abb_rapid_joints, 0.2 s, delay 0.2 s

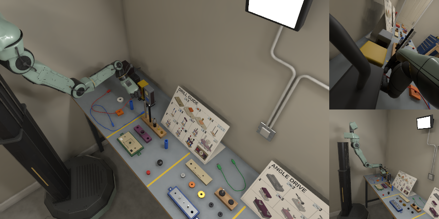R joints -40 24 61 -41 -90 114, 601 247 56, 20 3 -98, 37 -93 4, 1, tips 21 40 128, 24 67 131, 8 54 75, -14 52 67. Torso joints 825. Base. Camera 510 -985 1379, 15 62 -77, 97 -23 0
MoveAbsJ [-40.0,24.4,61.1,-40.6,-89.5,113.8], vmax, fine, tool0;
g_MoveTo 1.1;
Set_thumb [21.4,40.4,128.3];
Set_index [24.5,67.3,130.9];
Set_middle [8.3,53.7,75.5];
Set_ring [-13.6,52.2,67.3];
Set_torso [825.4];
Set_base [0.0,0.0,0.0];

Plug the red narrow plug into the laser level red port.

MoveAbsJ [-39.8,25.6,59.3,-40.6,-89.0,114.1], vmax, fine, tool0;
g_MoveTo 0.0;
Set_thumb [25.8,59.0,118.4];
Set_index [28.9,48.1,118.0];
Set_middle [8.2,53.7,75.6];
Set_ring [-13.6,52.2,67.4];
